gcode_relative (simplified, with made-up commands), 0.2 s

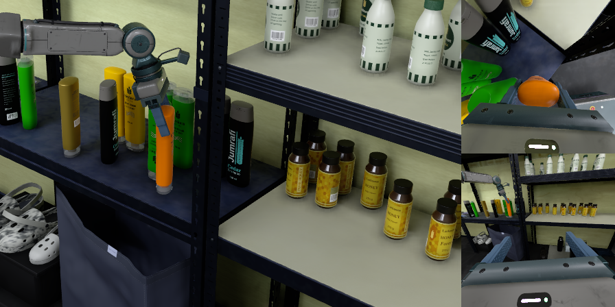R 410 -341 208, 53 84 -7, 85 -53 5, 110. L 559 504 197, 32 -7 -95, -22 -98 0, 63. Camera 433 -1101 945, 15 88 -45, 99 -15 5

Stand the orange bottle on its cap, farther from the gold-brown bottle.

T2 G91 G1 X17.4 Y-11.1 Z-8.2 A0.0 B0.1 C0.6 S56.4
